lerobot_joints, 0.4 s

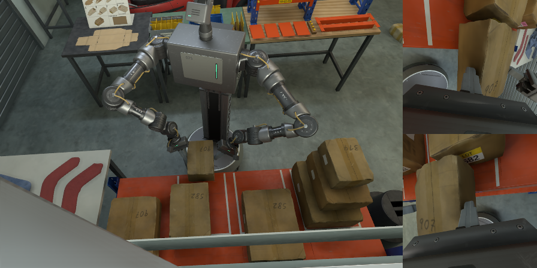R joints 88 16 -123 112 -29 -29 -33, 475 -9 123, 28 45 -85, 45 -84 -30, 0. L joints 70 52 -112 127 -16 -32 -33, 422 155 117, 36 -55 -75, 13 -77 63, 0. Torso joints 830. Base. Camera 1008 331 1318, -50 -21 -84, -31 95 -6
{"right_j1.pos": 88.1, "right_j2.pos": 16.4, "right_j3.pos": -122.5, "right_j4.pos": 112.1, "right_j5.pos": -29.1, "right_j6.pos": -29.3, "right_j7.pos": -32.8, "right_grip.pos": 0, "left_j1.pos": 69.7, "left_j2.pos": 52.1, "left_j3.pos": -112.1, "left_j4.pos": 127.0, "left_j5.pos": -15.8, "left_j6.pos": -32.0, "left_j7.pos": -32.6, "left_grip.pos": 0, "t1.pos": 830.2, "forward.pos": 0.0, "left.pos": 0.0, "turn_left.pos": 0.0}

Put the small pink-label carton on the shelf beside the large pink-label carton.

{"right_j1.pos": 89.3, "right_j2.pos": 30.7, "right_j3.pos": -124.8, "right_j4.pos": 111.1, "right_j5.pos": -23.2, "right_j6.pos": -19.4, "right_j7.pos": -46.8, "right_grip.pos": 0, "left_j1.pos": 71.7, "left_j2.pos": 34.2, "left_j3.pos": -109.7, "left_j4.pos": 119.2, "left_j5.pos": -20.7, "left_j6.pos": -36.8, "left_j7.pos": -20.5, "left_grip.pos": 0, "t1.pos": 831.0, "forward.pos": -0.2, "left.pos": 0.0, "turn_left.pos": 0.0}
